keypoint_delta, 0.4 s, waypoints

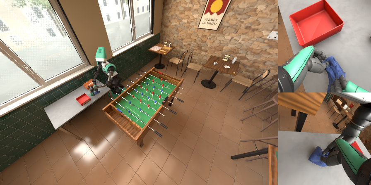R -967 1390 1340, 0 100 -4, 11 -4 -99, 0, tips 15 37 124, 16 56 126, 7 43 71, -10 41 64, -21 40 57. L -1026 1393 1264, 5 85 53, 64 -43 63, 0, tips 19 -44 122, 21 -60 126, 5 -55 125, -12 -50 122, -28 -52 109. Base. Camera 1436, -4 74 67, 100 6 0

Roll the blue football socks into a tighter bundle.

R506497499500499500501499500t500502500i500498499m500500501r500500500l500500500 Lt502468481i499526488m500511494r500500500l500500500 B500500500
